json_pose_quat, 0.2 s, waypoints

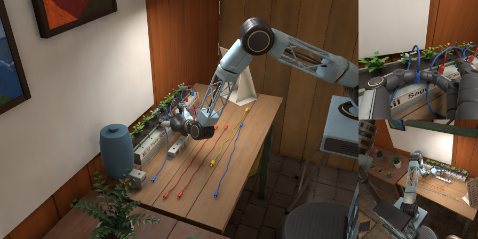R 898 140 900, 88 -43 -19, -44 -90 0, 6, tips 0 -17 157, 30 99 175, 0 12 159, -30 98 175. Base. Camera 168 1403 1750, 40 -76 -51, -90 -44 -3
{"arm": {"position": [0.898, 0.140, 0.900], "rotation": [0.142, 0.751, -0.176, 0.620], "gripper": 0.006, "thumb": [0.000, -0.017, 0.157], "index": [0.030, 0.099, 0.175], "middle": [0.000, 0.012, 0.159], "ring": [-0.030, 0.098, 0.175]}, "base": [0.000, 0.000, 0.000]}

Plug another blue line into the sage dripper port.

{"arm": {"position": [0.898, 0.139, 0.888], "rotation": [0.143, 0.753, -0.175, 0.618], "gripper": 0.000, "thumb": [0.000, -0.004, 0.150], "index": [0.030, 0.094, 0.177], "middle": [0.000, -0.008, 0.146], "ring": [-0.030, 0.095, 0.176]}}
